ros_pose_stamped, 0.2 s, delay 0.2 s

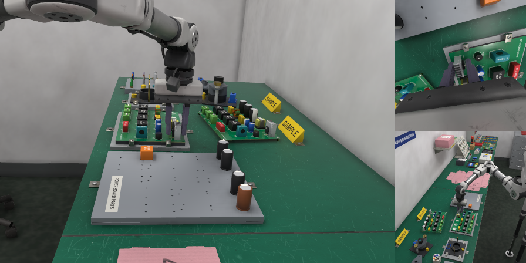R 697 57 28, 0 0 -100, -100 0 0, 26. Base. Camera 620 -818 342, 14 93 -34, 99 -12 7
pose: {position: {x: 0.6966, y: 0.0568, z: 0.0280}, orientation: {x: -0.707, y: 0.707, z: 0.002, w: 0.000}}
gripper: {position: 0.0263}
base: {forward: 0.0000, left: 0.0000, turn_left: 0.000}

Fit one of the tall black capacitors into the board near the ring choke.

pose: {position: {x: 0.6970, y: 0.0569, z: 0.0487}, orientation: {x: -0.707, y: 0.707, z: 0.002, w: 0.000}}
base: {forward: -0.0001, left: -0.0002, turn_left: 0.000}
